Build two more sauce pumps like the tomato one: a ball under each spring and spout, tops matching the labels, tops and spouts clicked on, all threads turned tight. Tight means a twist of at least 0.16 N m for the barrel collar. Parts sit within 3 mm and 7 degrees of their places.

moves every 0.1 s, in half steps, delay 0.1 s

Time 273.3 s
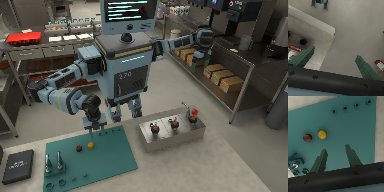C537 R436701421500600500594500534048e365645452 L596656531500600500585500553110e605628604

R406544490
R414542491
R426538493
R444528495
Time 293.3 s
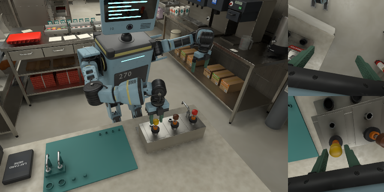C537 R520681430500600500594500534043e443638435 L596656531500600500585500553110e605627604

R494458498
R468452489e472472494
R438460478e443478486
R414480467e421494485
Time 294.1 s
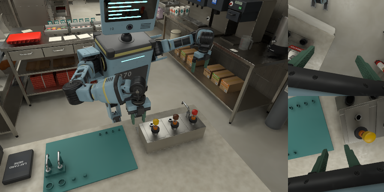C537 R491674420500600500594500534043e416635432 L596656531500600500585500553110e605628604

R399520462
R398524464
R398526464
R400530465
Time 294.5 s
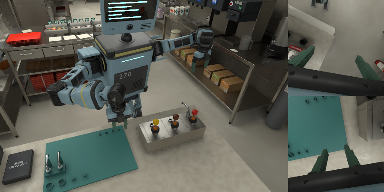C537 R469679412500600500594500534043e396639435 L596656531500600500585500553110e605627604

R400530465
R400530465
R401530463e433504534
R401532463
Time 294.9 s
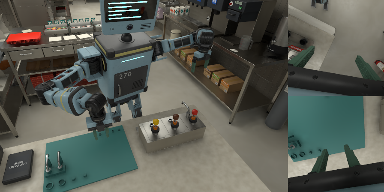C537 R447686403500600500594500534043e380641441 L596656531500600500585500553110e605627604

R400532465
R400536465
R402532465
R402534465
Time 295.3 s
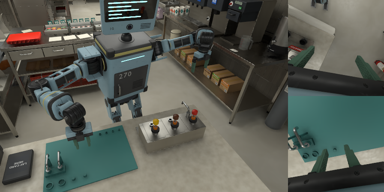C537 R425693395500600500594500534043e369643449 L596656531500600500585500553110e605627604

R402534465
R408534467
R420532469
R440526477
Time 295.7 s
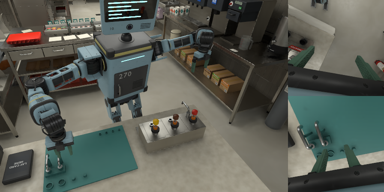C537 R405700388500600500594500534043e363644453 L596656531500600500585500553110e605627604

R462518487
R479510493
R491506497
R496502499
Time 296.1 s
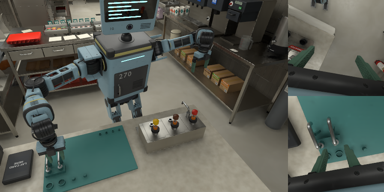C537 R399703386500600500594500534043e362644454 L596656531500600500585500553110e605627604

hold
hold
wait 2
R500524500500500500490
R501550498
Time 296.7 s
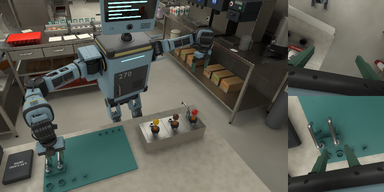C537 R399704386500600500594500534042e362645454 L596656531500600500585500553110e605627604

R501562498
R501562498
R500550500e506504494
R502534501
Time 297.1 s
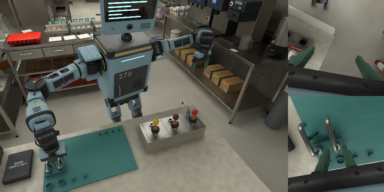C537 R399717386500600500594500534033e364647453 L596656531500600500585500553110e605627604

R500516500
hold
hold
R500500500
